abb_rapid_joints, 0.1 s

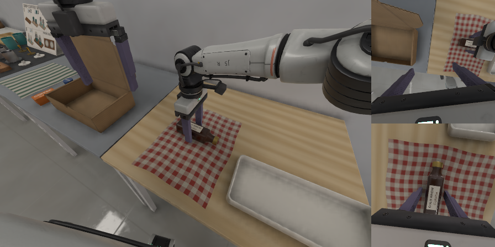R joints 106 -12 -120 58 -58 78 -11, 490 59 21, -4 -9 -100, -95 31 1, 72. L joints 137 50 -118 95 -61 97 -140, 441 290 227, 0 0 -100, 0 -100 0, 128. Torso joints 263. Base. Camera 148 17 432, 67 14 -73, 21 -98 0
T_ROB_R: MoveAbsJ [106.1,-12.0,-120.4,57.8,-58.1,77.6,-11.5], vmax, fine, tool0;
T_ROB_R: g_MoveTo 71.6;
T_ROB_L: MoveAbsJ [137.1,49.8,-118.2,95.2,-60.6,97.3,-140.1], vmax, fine, tool0;
T_ROB_L: g_MoveTo 128.0;
Set_torso [262.8];
Set_base [0.0,0.0,0.0];

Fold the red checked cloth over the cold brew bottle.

T_ROB_R: MoveAbsJ [107.2,-12.0,-119.6,57.7,-57.6,78.9,-11.6], vmax, fine, tool0;
T_ROB_L: MoveAbsJ [137.1,49.9,-118.2,95.3,-60.6,97.3,-140.0], vmax, fine, tool0;
